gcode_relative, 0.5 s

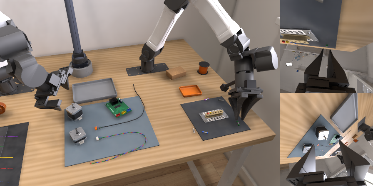R 293 -68 898, -12 58 -81, -81 41 42, 75. L 468 506 828, 69 -22 -69, 30 96 -1, 18. Camera 878 38 1362, -74 20 -64, 26 96 0

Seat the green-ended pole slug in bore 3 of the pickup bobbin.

T2 G91 G1 X1.7 Y1.6 Z-11.6 A0.5 B-0.6 C0.2 S17.7
